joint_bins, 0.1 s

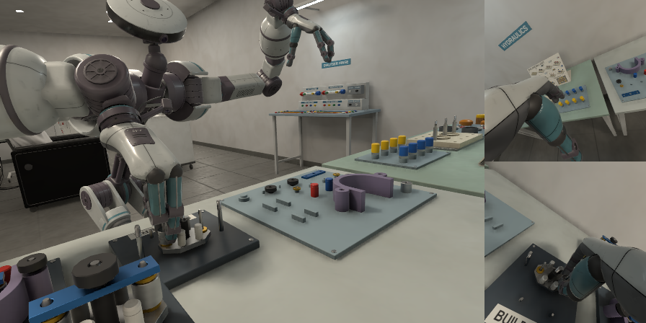R joints 141 86 -108 134 -125 75 -107, 597 -406 48, 1 0 -100, 94 -34 1, 6, tips 23 40 153, 24 76 155, 9 56 79. L joints 123 79 -43 126 90 -102 44, 539 380 347, 0 0 -100, -100 0 0, 119, tips 22 14 152, 30 -130 154, 6 -130 154. Torso joints 334. Camera 941 -677 241, -55 80 -23, 83 55 -7

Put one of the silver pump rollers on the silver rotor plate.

128 128 128 128 128 128 128 0 127 127 129 128 130 129 128 128 128 128 128 128 128 128 128 128 255 128 128 128 128 128 128 128 128 128 128
